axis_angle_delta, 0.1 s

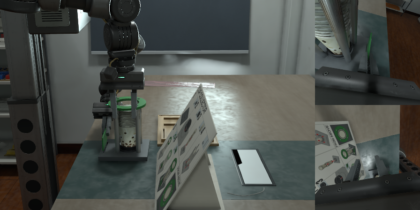R 300 -569 262, 0 0 -100, -100 7 0, 40. L 211 -228 63, -6 -82 -58, -100 7 0, 3. Base. Camera 352 -1556 625, 4 94 -33, 100 -4 -1

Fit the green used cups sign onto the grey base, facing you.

right position: 0.0 0.0 0.0
left position: 0.1 0.0 -0.1; rotation: -0.04 0.01 -1.00 0.3; gripper: 0.0
base: 0.0 0.0 0.0
